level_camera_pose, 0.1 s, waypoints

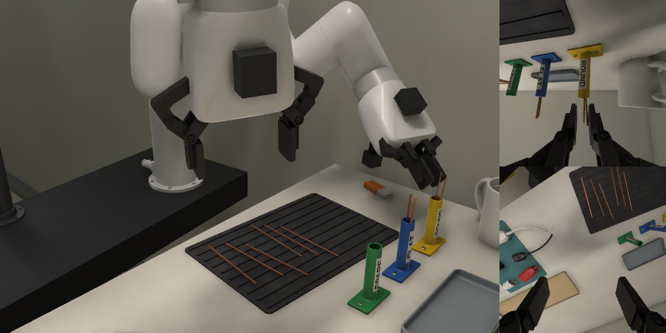R -7 202 481, 3 100 7, 94 -5 33, 89. L 270 325 709, 35 59 -73, 89 5 46, 16. Camera 445, 0 41 91, 100 0 0
R498550370503600507594495533089 L567581427535559427589505546016

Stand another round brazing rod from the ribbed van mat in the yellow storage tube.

L567580429535559427589504546016
